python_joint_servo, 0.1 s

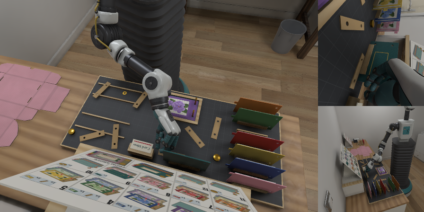R joints 3 28 82 -18 -45 -2, 464 -546 63, 4 -74 -67, 100 6 -1, 4, tips 15 38 124, 24 56 125, 6 56 125, -10 40 66, -21 39 59. Torso joints 428. Base. Camera 621 -739 725, -34 41 -85, 80 60 -3
arm.servo_j([0.045, 0.497, 1.438, -0.319, -0.787, -0.041])
arm.gripper.move(0.004)
arm.move_thumb(0.015, 0.038, 0.124)
arm.move_index(0.024, 0.056, 0.125)
arm.move_middle(0.006, 0.056, 0.125)
arm.move_ring(-0.010, 0.040, 0.066)
arm.move_little(-0.021, 0.039, 0.059)
torso.move(0.428)
base.move(0.000, 0.000, 0.000)

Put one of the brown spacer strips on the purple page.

arm.servo_j([0.051, 0.485, 1.398, -0.340, -0.754, -0.025])
arm.move_thumb(0.015, 0.037, 0.124)
arm.move_index(0.024, 0.057, 0.125)
arm.move_middle(0.006, 0.057, 0.125)
arm.move_little(-0.021, 0.039, 0.060)
